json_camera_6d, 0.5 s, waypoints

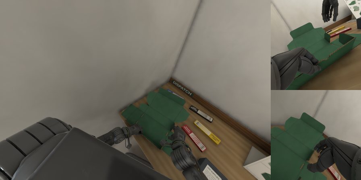R 224 268 561, -5 41 91, 57 -73 36, 46, tips 13 10 104, 18 69 106, 4 69 105, -10 69 102, -23 71 92. L 40 313 657, 39 63 67, -69 68 -24, 0, tips 13 -34 104, 18 -44 106, 4 -44 104, -11 -42 102, -24 -40 92. Base. Head 24 49. Camera 758, 0 -65 -76
{"right": {"position": [0.224, 0.268, 0.561], "rotation": [-0.818, -0.542, 0.195, 0.573, -0.734, 0.365], "gripper": 0.046, "thumb": [0.013, 0.010, 0.104], "index": [0.018, 0.069, 0.106], "middle": [0.004, 0.069, 0.105], "ring": [-0.010, 0.069, 0.102], "little": [-0.023, 0.071, 0.092]}, "left": {"position": [0.040, 0.313, 0.657], "rotation": [0.608, 0.370, -0.702, -0.692, 0.680, -0.241], "gripper": 0.000, "thumb": [0.013, -0.034, 0.104], "index": [0.018, -0.044, 0.106], "middle": [0.004, -0.044, 0.104], "ring": [-0.011, -0.042, 0.102], "little": [-0.024, -0.040, 0.092]}, "base": [0.000, 0.000, 0.000], "head": [0.411, 0.864]}

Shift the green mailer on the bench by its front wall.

{"right": {"position": [0.224, 0.268, 0.561], "rotation": [-0.817, -0.542, 0.196, 0.573, -0.733, 0.365], "gripper": 0.046, "thumb": [0.012, 0.009, 0.104], "index": [0.018, 0.069, 0.106], "middle": [0.004, 0.069, 0.105], "ring": [-0.010, 0.069, 0.102], "little": [-0.023, 0.071, 0.092]}, "left": {"position": [0.025, 0.316, 0.655], "rotation": [0.408, 0.461, -0.788, -0.836, 0.536, -0.119], "gripper": 0.000, "thumb": [0.017, -0.063, 0.089], "index": [0.016, -0.025, 0.097], "middle": [0.004, -0.037, 0.101], "ring": [-0.010, -0.038, 0.101], "little": [-0.023, -0.038, 0.091]}, "base": [0.000, 0.000, 0.000], "head": [0.411, 0.864]}
